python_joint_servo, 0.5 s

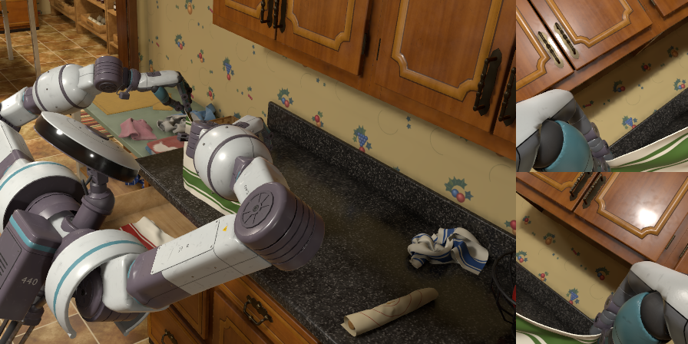R joints 10 131 64 139 61 -61 92, 594 -57 1244, 56 13 -82, 79 19 58, 0, tips 15 55 152, 30 60 154, 6 68 156. L joints -9 92 84 134 76 -58 42, 598 317 1237, 55 -14 -82, -80 20 -57, 0, tips 19 -52 153, 30 -63 155, 5 -61 154. Torso joints 302. Base. Camera -305 -1171 1957, 55 68 -47, 79 -60 6
right.servo_j([0.178, 2.293, 1.115, 2.426, 1.068, -1.067, 1.601])
right.gripper.move(0.000)
right.move_thumb(0.015, 0.055, 0.152)
right.move_index(0.030, 0.060, 0.154)
right.move_middle(0.006, 0.068, 0.156)
left.servo_j([-0.158, 1.605, 1.465, 2.347, 1.331, -1.020, 0.734])
left.gripper.move(0.000)
left.move_thumb(0.019, -0.052, 0.153)
left.move_index(0.030, -0.063, 0.155)
left.move_middle(0.005, -0.061, 0.154)
torso.move(0.302)
base.move(0.000, 0.000, 0.000)

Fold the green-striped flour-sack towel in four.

right.servo_j([0.154, 2.290, 1.095, 2.437, 1.042, -1.060, 1.616])
right.move_thumb(0.026, 0.086, 0.137)
right.move_index(0.028, 0.039, 0.144)
right.move_middle(0.007, 0.053, 0.149)
left.servo_j([-0.173, 1.598, 1.440, 2.353, 1.312, -1.008, 0.729])
left.move_thumb(0.025, -0.084, 0.138)
left.move_index(0.028, -0.039, 0.143)
left.move_middle(0.007, -0.051, 0.149)
